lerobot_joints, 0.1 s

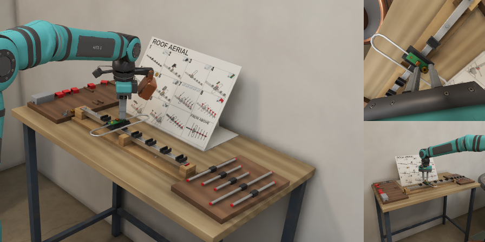R joints -53 5 100 0 75 54, 442 512 88, 0 0 -100, 2 100 0, 23. Camera 337 -895 731, 19 89 -42, 98 -18 8
{"j1.pos": -53.4, "j2.pos": 4.7, "j3.pos": 99.9, "j4.pos": 0.0, "j5.pos": 75.4, "j6.pos": 54.4, "grip.pos": 20}

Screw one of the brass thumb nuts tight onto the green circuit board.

{"j1.pos": -53.4, "j2.pos": 4.7, "j3.pos": 99.8, "j4.pos": 0.0, "j5.pos": 75.5, "j6.pos": 23.4, "grip.pos": 20}
